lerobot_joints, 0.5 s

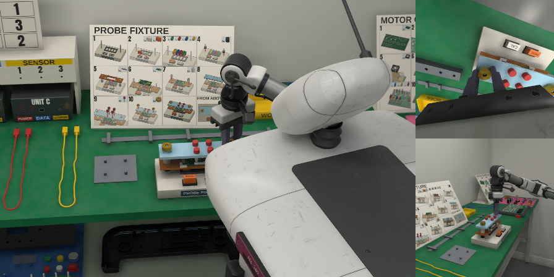R joints 62 91 -69 111 -82 109 -145, 681 -64 110, 1 0 -100, -26 97 -1, 26. Torso joints 511. Camera -642 568 1205, 74 -32 -60, -37 -93 3
{"j1.pos": 62.2, "j2.pos": 90.8, "j3.pos": -69.0, "j4.pos": 111.2, "j5.pos": -81.9, "j6.pos": 108.9, "j7.pos": -144.6, "grip.pos": 24, "t1.pos": 511.4}

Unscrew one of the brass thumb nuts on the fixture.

{"j1.pos": 62.3, "j2.pos": 91.2, "j3.pos": -69.2, "j4.pos": 111.2, "j5.pos": -81.7, "j6.pos": 108.5, "j7.pos": -138.6, "grip.pos": 38, "t1.pos": 511.4}
